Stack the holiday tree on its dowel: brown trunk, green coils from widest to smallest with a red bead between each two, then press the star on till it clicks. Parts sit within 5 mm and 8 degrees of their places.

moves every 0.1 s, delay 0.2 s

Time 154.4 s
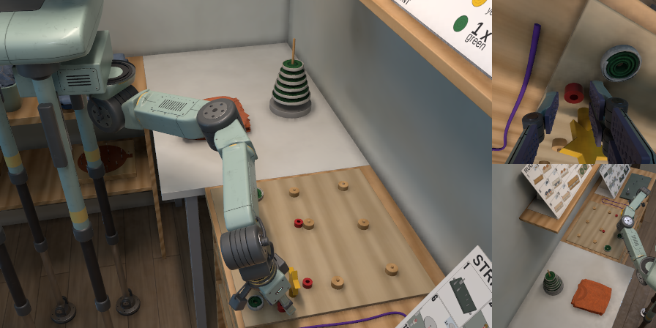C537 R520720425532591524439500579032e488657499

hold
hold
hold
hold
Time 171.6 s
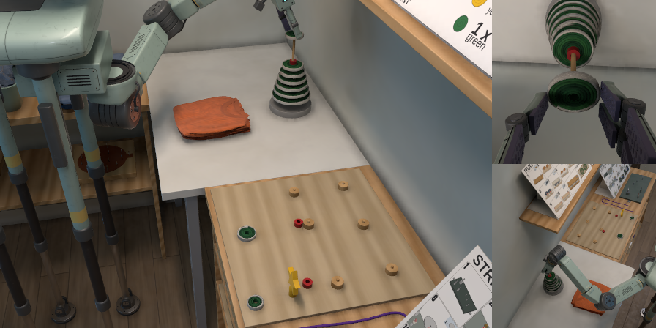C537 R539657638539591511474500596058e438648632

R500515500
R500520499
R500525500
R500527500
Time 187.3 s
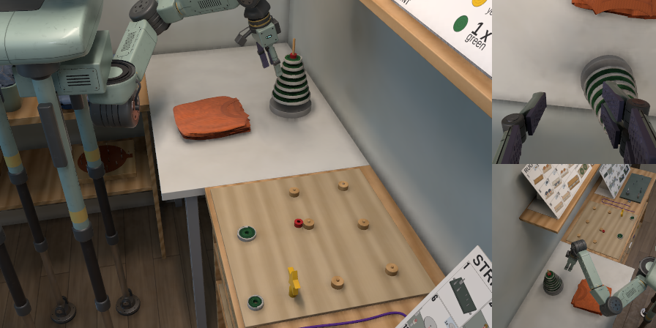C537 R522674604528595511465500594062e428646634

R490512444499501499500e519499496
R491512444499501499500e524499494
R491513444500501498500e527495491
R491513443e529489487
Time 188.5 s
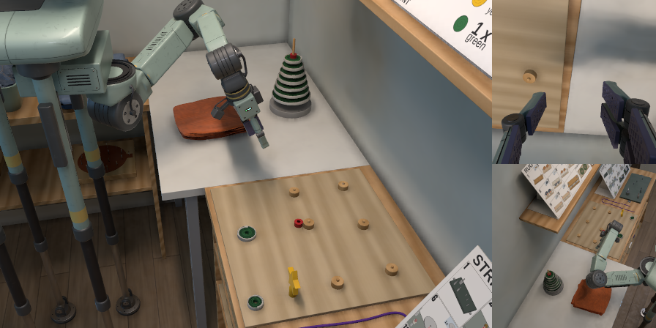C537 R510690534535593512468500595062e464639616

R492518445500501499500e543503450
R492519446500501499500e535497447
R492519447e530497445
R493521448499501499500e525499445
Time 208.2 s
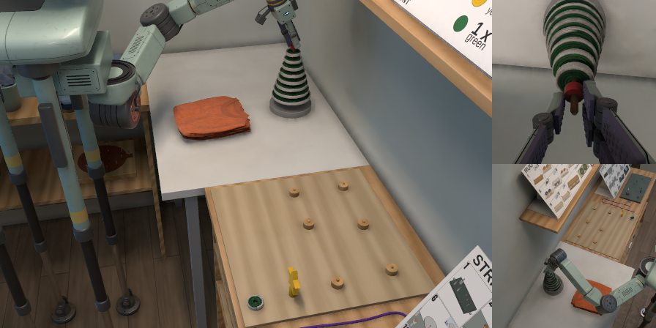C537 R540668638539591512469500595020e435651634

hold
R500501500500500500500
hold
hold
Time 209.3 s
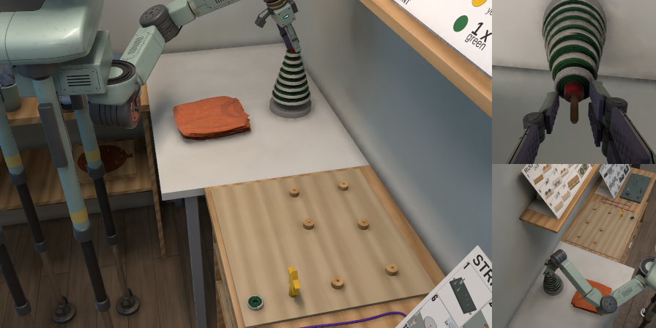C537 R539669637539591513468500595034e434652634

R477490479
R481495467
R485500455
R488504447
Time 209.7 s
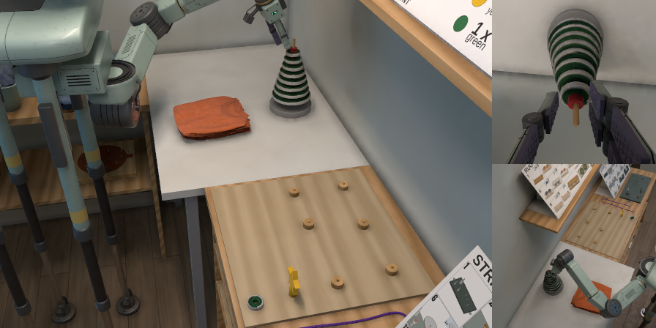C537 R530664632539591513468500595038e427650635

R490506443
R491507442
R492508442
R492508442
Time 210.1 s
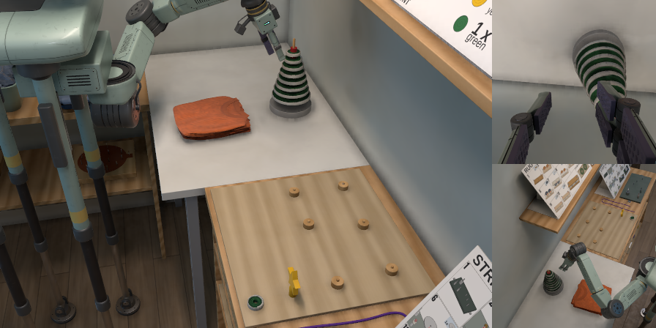C537 R524665612539591513468500595051e425648635

R493508442
R493509442
R494509442
R494510442
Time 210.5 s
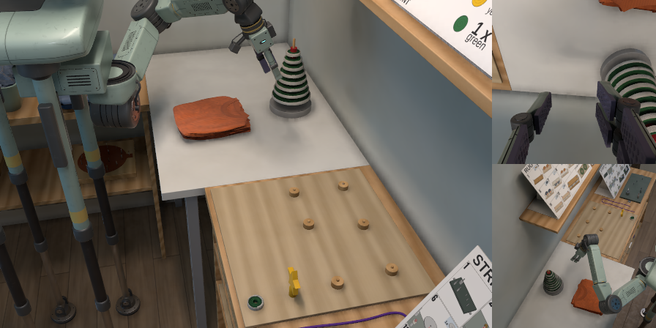C537 R521668588539591513468500595051e431643633

R494510443499501500500
R494510443e540495482
R494511442e548500479
R495511443e546495473
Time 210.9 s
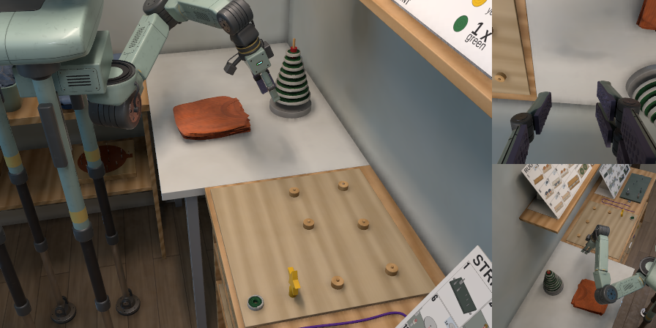C537 R518672564539591513468500595051e442637627

R494511444e545495469
R494511443e547500465
R495512442e544496460
R496512443500501500500e543499456
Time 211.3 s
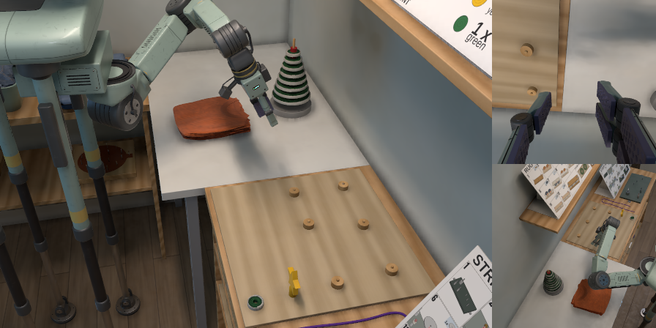C537 R516677540539591513469500595051e461635616

R495511443e543504453
R495513443e538503451
R495513444e529497450
R495513444
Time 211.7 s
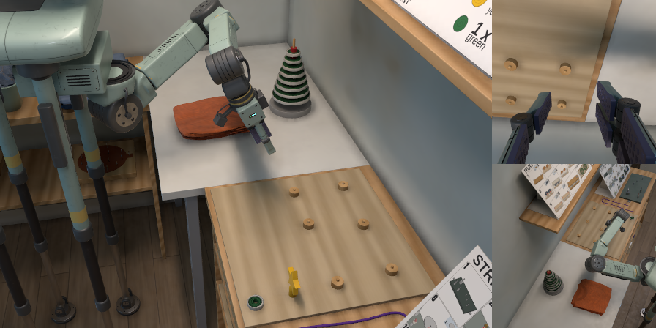C537 R513682515539591513469499595051e480635597

R495514444
R496514445499501500500e525516446
R496515445e523521445
R496516445e515514445
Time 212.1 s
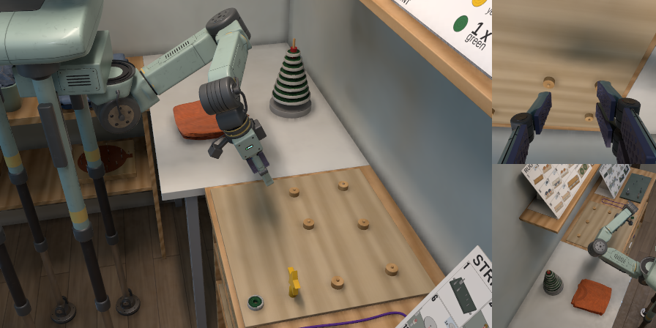C537 R511688492539591513469499595051e491633574

R495516444e508508444
R495517445
R496519444
R497520445
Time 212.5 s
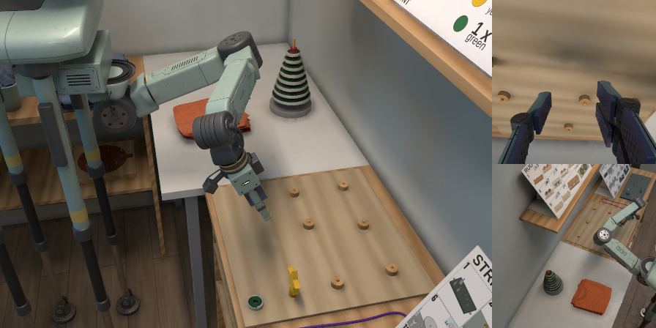C537 R509694469539591513470499595051e498640550

R496522445
R497522447e490511450
R498521455
R499518465
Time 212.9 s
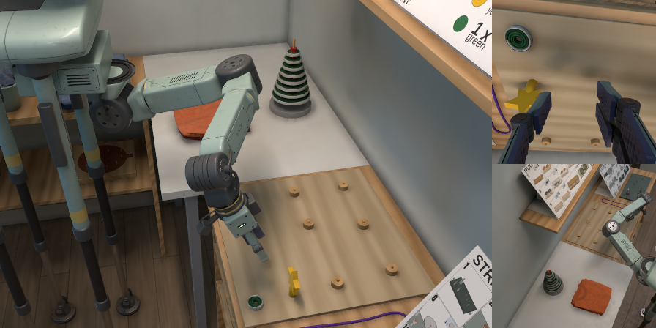C537 R507703445539591513470499595051e497645527

R499515476
R500512484
R501506492
hold
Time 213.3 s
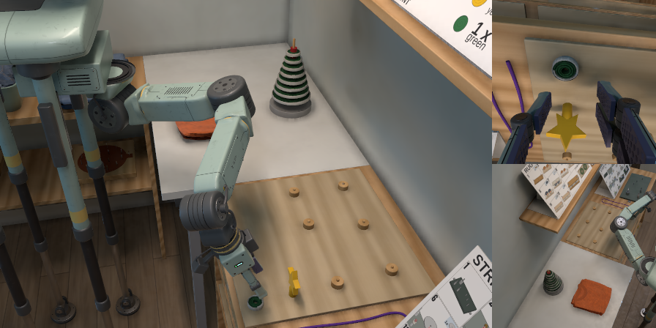C537 R506710431539591513470499595051e493650511

hold
hold
R500507500
R499514500
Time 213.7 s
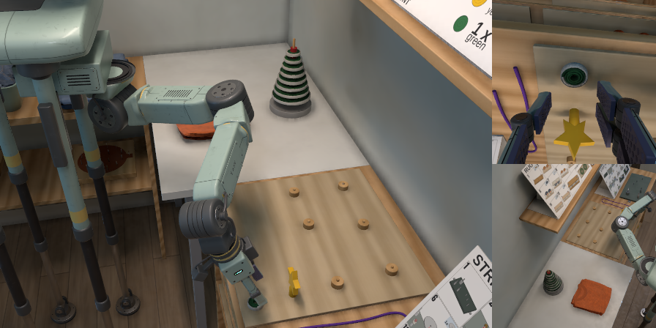C537 R506712428539591512470500595051e492651510

R499517500
R500514500
R500510500
R500506500
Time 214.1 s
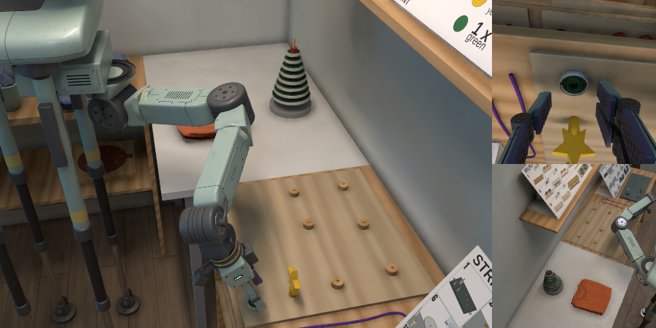C537 R506716428539591512470500595051e493653510

R500503500
hold
R500500500500500500474
hold
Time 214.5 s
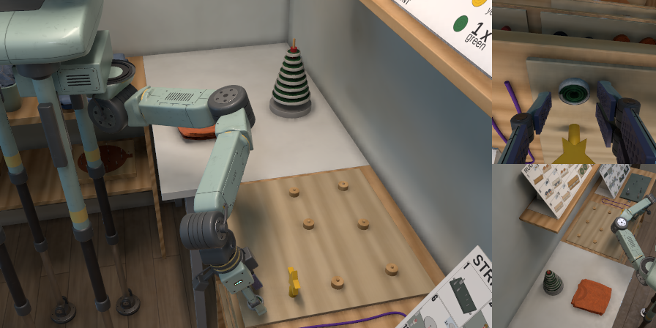C537 R506720428539591512470500595051e493654510

hold
hold
hold
hold
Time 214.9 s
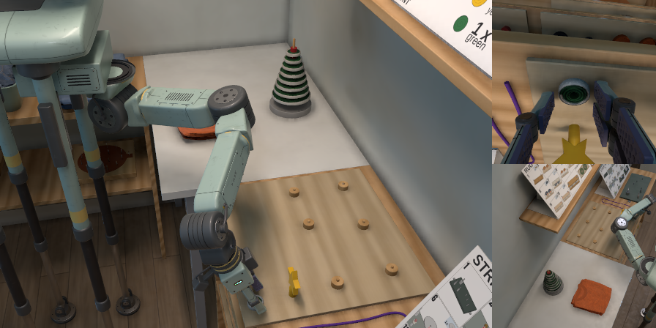C537 R506720428539591512470500595044e493654510

hold
hold
hold
hold
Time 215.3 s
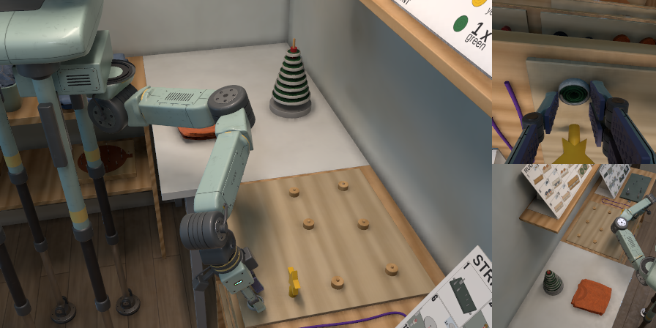C537 R506720428539591512470500595035e493654510

R500494500
R500487502
R501481509
R503478519
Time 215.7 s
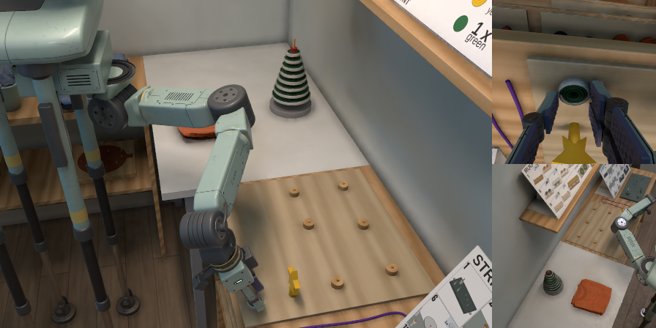C537 R506718428539591512470500595035e493654510

R505475533
R506475544
R507476549
R508478551
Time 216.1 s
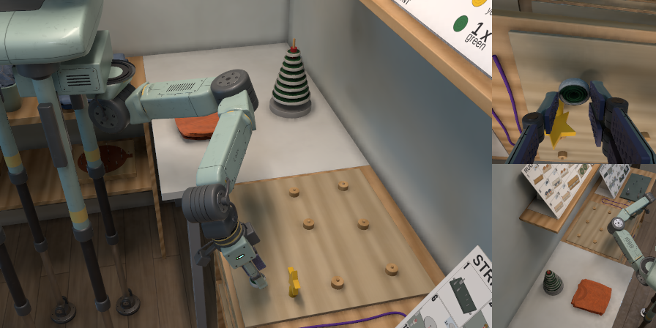C537 R507710435539591512470501595035e495648518

R507480551
R507480553
R507482552
R508483553
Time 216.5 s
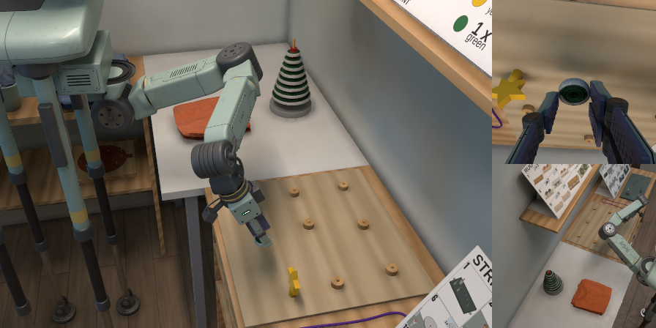C537 R510700459539591511470501596035e497640539

R508483553e492494553
R508483553e490497552
R508483553
R508483553
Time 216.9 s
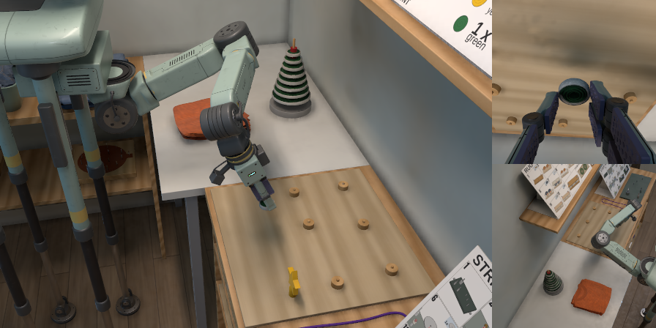C537 R513693478539591511470501596035e495636561

R507484553
R508485553
R508485552
R508485554
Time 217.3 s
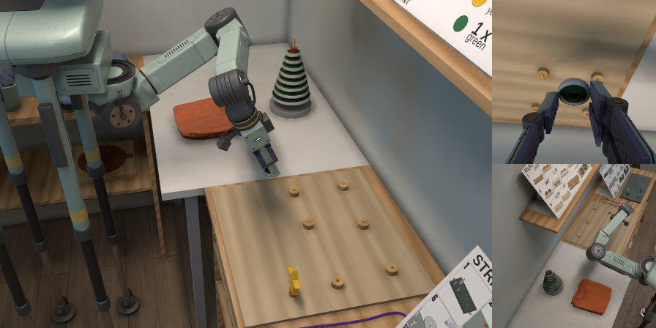C537 R517685503539591511470501596035e488635583

R508485554501499500500
R508486554
R508486552e473513536
R508486552500499500500
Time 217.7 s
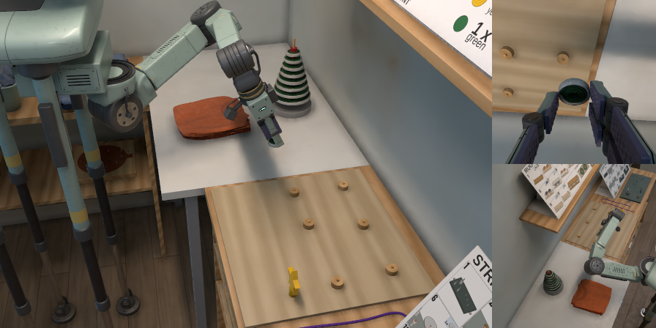C537 R520679525539591512470500595035e477637603

R509486554
R508486554
R508486552e465501523
R508487553e462494519
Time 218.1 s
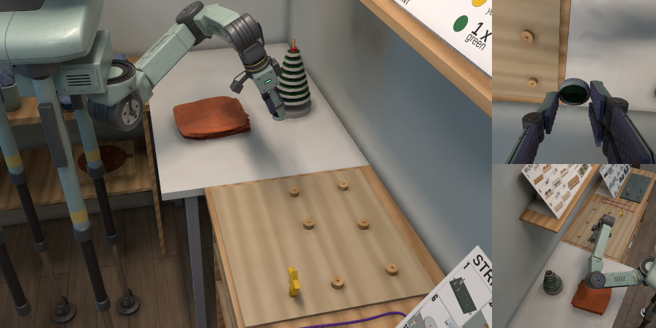C537 R523673547539591512469501595035e465643617

R508487553e466498517
R508487553e473506515
R509488553e479509512
R509488553
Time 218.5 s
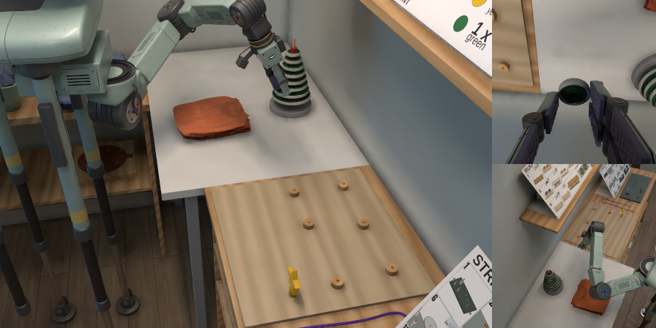C537 R527667569539591512469501595035e450643626

R508488553501499500500
R508488552
R509489554
R510489554
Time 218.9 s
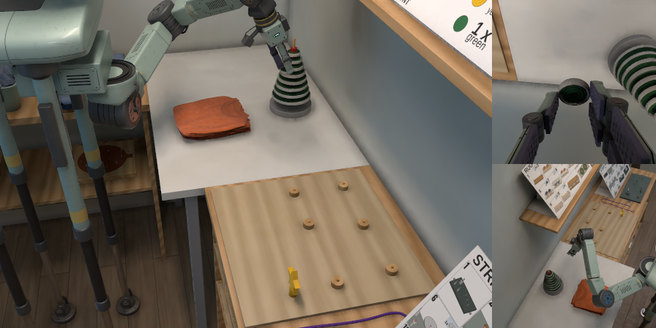C537 R530662592538592512469500595035e442647631

R510490555
R509491553
R509493551
R509494547
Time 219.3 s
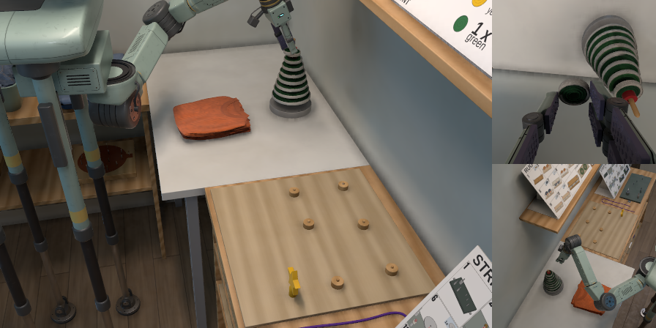C537 R534658614538592512469500595035e438648632

R509496539
R508498530
R506500521
R504501513
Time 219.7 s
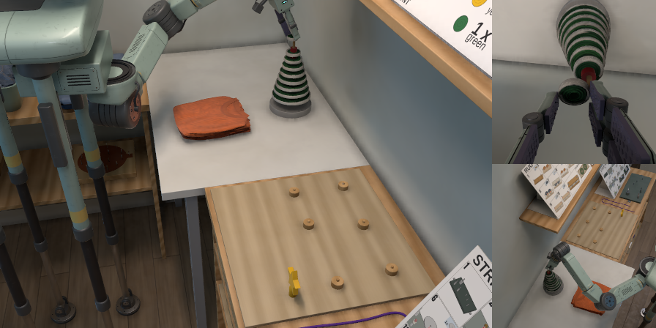C537 R538656633538592512469500595035e438648632

R503501506
hold
hold
hold
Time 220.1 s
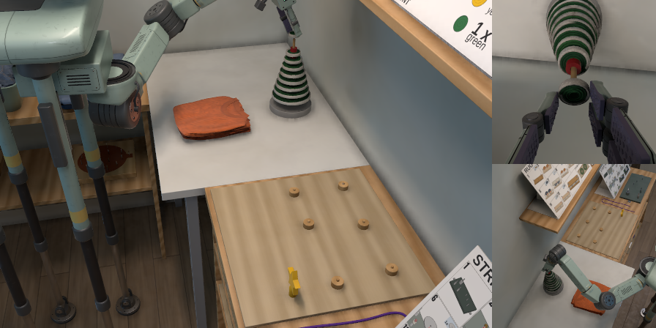C537 R540656638539591513469500595035e439648632

hold
R500502500
R500504500
R500507500
R500508500
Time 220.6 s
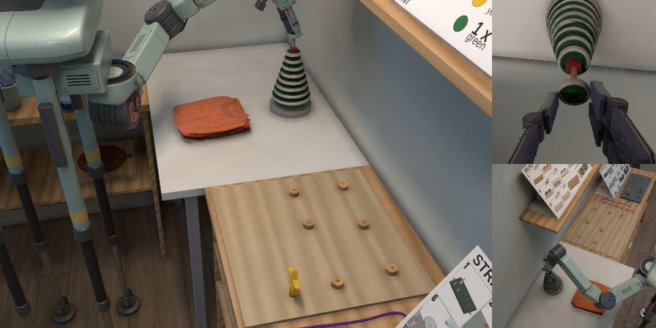C537 R540656638539591513469500595035e439648632

R500512500
R499514500
R500515500
R500514500
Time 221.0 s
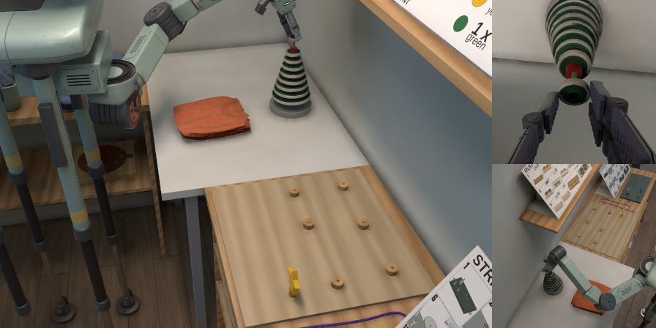C537 R540660638539591513468500595035e438650633

R500510499
R500505500500500500513
hold
hold
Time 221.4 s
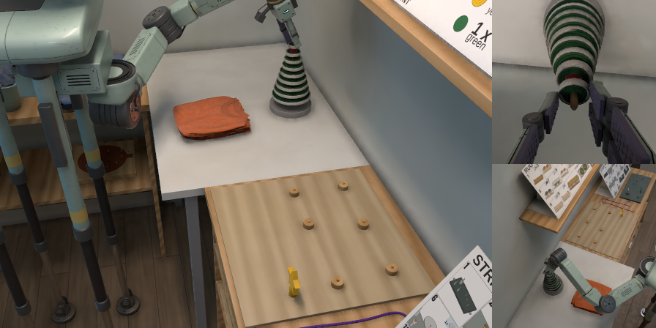C537 R540666638539591513468500595035e437653634

hold
hold
hold
hold
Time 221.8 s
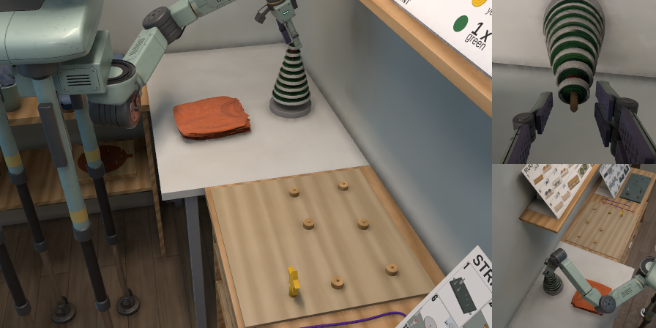C537 R540666638539591513468500595048e437653634

hold
R494497498e499502501
R487494496
R479490493
R476487490500500500526
R478489479e480485500
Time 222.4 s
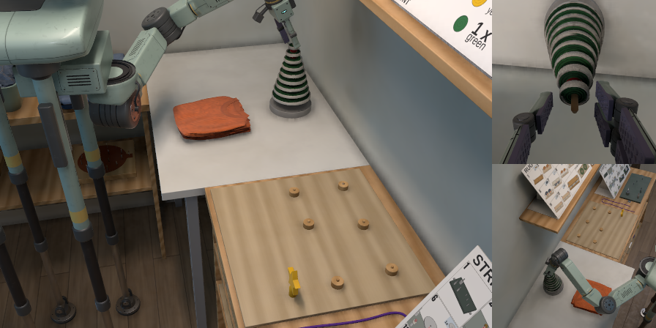C537 R538665637539591513469500595048e435654635

R483494468e483482498
R488499456e490487498
R493503449
R496505444500501499500
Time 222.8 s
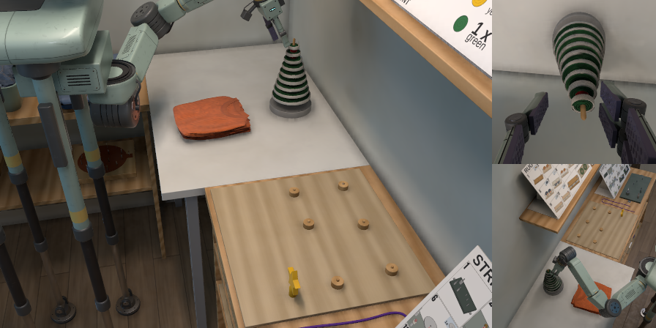C537 R528661628539591513468500595062e427649635

R497505443500501498500
R497505444
R498506443499501499500
R499507444500501498500
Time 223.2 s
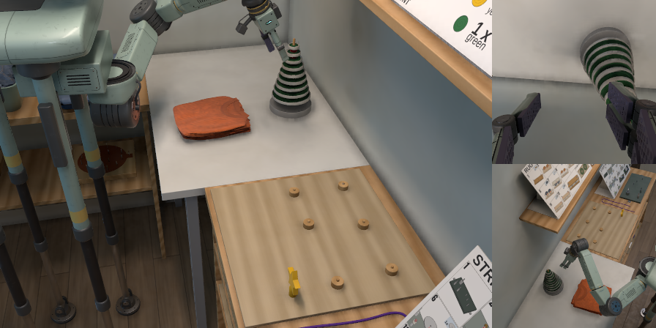C537 R526662607541590514469499595074e428647634

R499507446500501498500
R499507445500501498500e528494490
R500508445500501498500e532495488
R501509444500501498500e533491484
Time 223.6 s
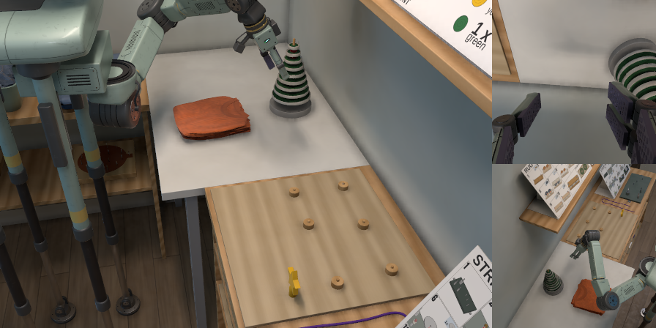C537 R525665583543589514470500595074e436642631

R500508444500501498500
R500508445500501498500
R500508445500502497500e536490475
R500510445500502497500e540495472
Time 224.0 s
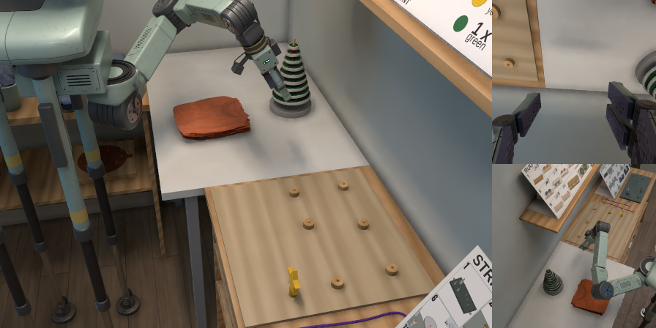C537 R525668560546588514470500595074e449638624

R501510445500501497500e547504468
R501510446501501498500e544501464
R501510446500501498500e537494460
R500510445500501497500e533491457
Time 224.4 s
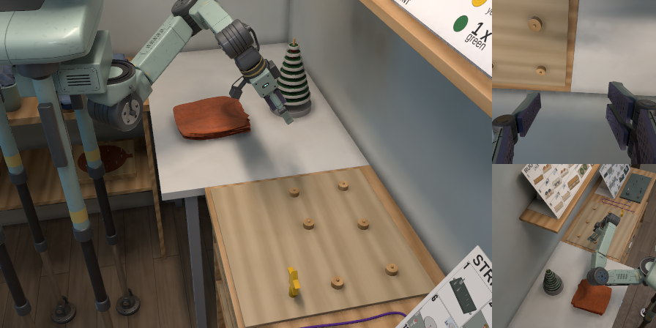C537 R525672537550586515472500596074e466635612

R501510446500501497500e537504455
R501511444500501497500e536508451
R502512445501501498500e529503450
R501512446501501497500
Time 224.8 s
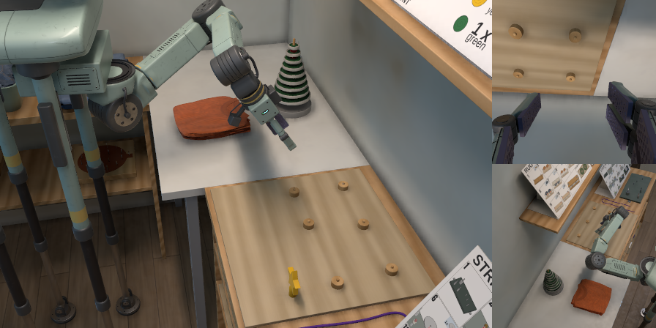C537 R525676514553584515473500596074e482634594

R501512447500501497500
R501513446500502497500
R501513447
R501514446500501498500
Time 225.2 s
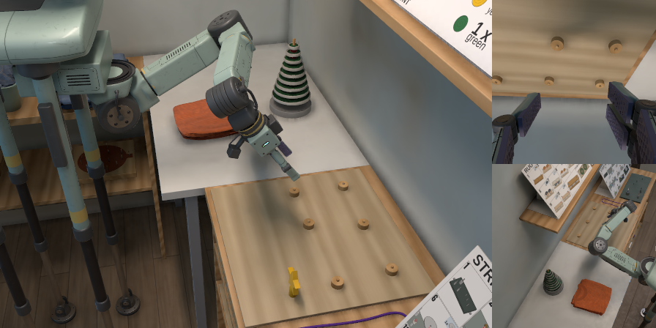C537 R526682491556582516473500596074e492634571

R502515446500501498500e508511447
R502517446500501498500
R502518447
R502519449499501499500
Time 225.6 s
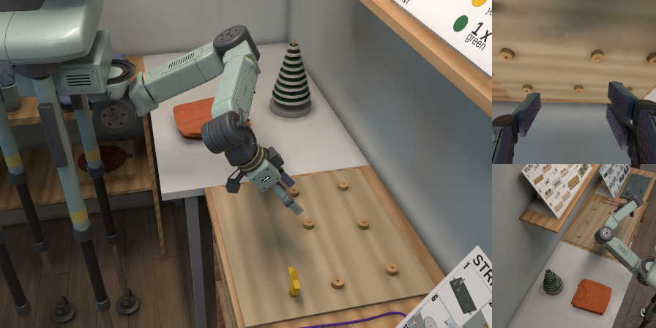C537 R526687468558580516474499597074e496636549

R502520451
R502521456500501499500
R502518466
R502515476
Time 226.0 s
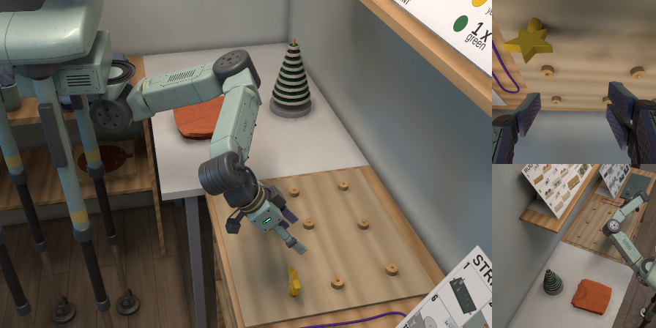C537 R526694449559579516475500597074e496642527

R502511484
hold
R500502498
hold
